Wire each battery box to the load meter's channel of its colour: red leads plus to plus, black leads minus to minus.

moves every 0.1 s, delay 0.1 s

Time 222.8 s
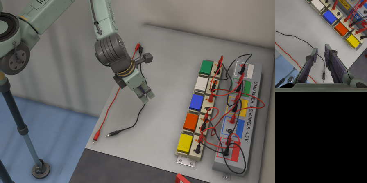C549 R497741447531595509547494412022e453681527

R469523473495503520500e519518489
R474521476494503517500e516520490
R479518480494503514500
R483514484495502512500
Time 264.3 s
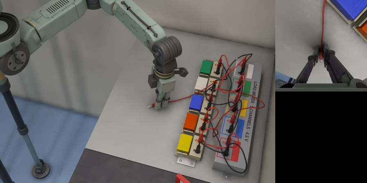C549 R515764461495600498535500406013e457698529

hold
R499502501500500500497
hold
hold
hold
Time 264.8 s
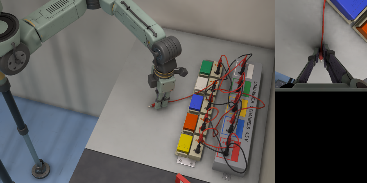C549 R515764461496600498535499406012e456698529

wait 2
R501494502501500497500
R502487504502499492500
R503480504502497484500
R503478503502496478500e478480515
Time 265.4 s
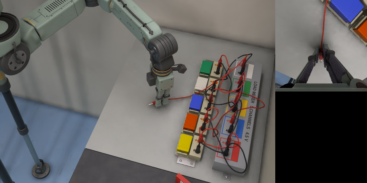C549 R516759462508600500537497407012e453695532

R504477503502496474500e476480515
R506477504503496473500e477483514
R510477506503496473500e480486511
R515477508503496473500e483490509
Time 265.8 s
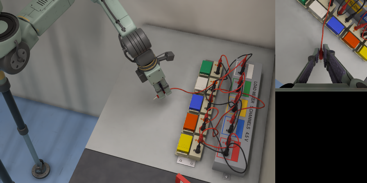C549 R518749464545589506539486409012e443687537

R521478512504496473500e488494506
R527480516506497473500e492499505
R533483523508500474500e491505508
R537486529509504475500e487510511
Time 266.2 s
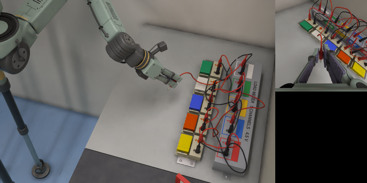C549 R529741471575564514535479409012e439686540

R535490532509509477500e479515516
R532494531509514478500
R528499525508518479500
R525505516507520481500
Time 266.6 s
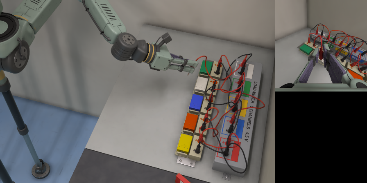C549 R543738483593536505512483402012e429695547

R522510509507521482500
R521514503508521482500
R521516498508519484500
R522517495507516487500
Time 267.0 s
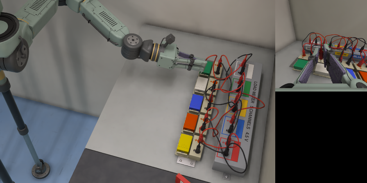C549 R552742485597513479480495402012e422718551

R522514495504510492500
R522511494
R518508495
R512508497
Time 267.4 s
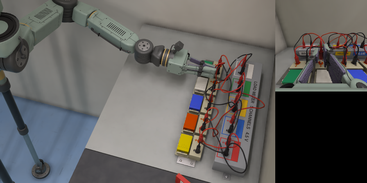C549 R561747482595507471471500404012e426730547

R506505499
hold
hold
R496500500
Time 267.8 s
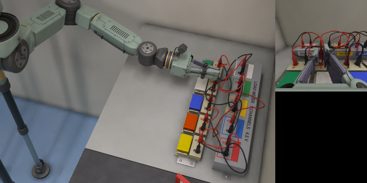C549 R562748482596507471471500404012e427731546

R492501500
R493503500
R498504501
R504504501
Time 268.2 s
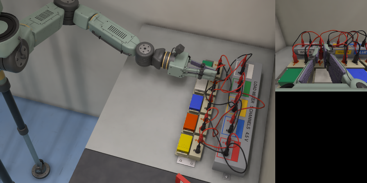C549 R560749482596507471471500404012e425732547

R509502500
R514501499
R517501498
R515502498
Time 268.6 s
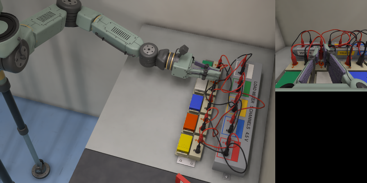C549 R565750482595507471471500404012e430733545

R513503498
R510503498
R506502498
R500499499
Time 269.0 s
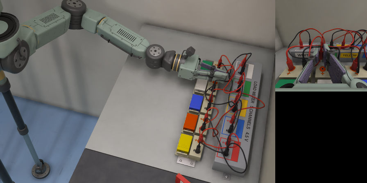C549 R570751481596507471471500404012e433734542

R494495501
R489494502
R486496503
R486499502
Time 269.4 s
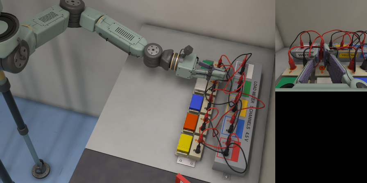C549 R566749481596507471471500404012e430732545

R488500502
R493500502
R496500501
hold
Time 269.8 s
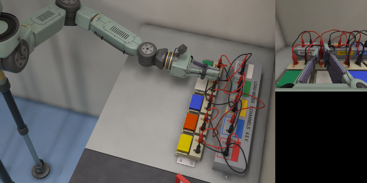C549 R562749482596507471471500404012e427732546

hold
hold
R502499499
R503499499
R502501499
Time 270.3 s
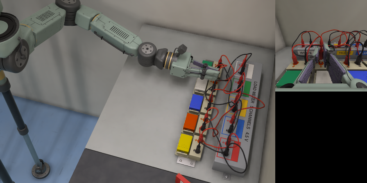C549 R563749482596507471471500404012e428731546

R501503500
R500505500
R500505500
R500505500
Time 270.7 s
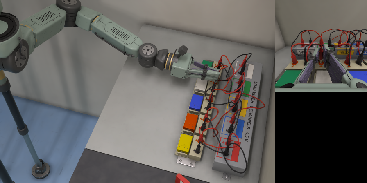C549 R563751482596507471471500404012e427733545

R500505500
hold
R500502500
hold
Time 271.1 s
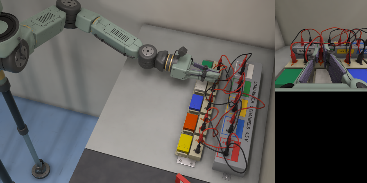C549 R563751482596507471471500404012e427734545

hold
R501508500500500501494
R501513500500500501494
R501517500500500501494
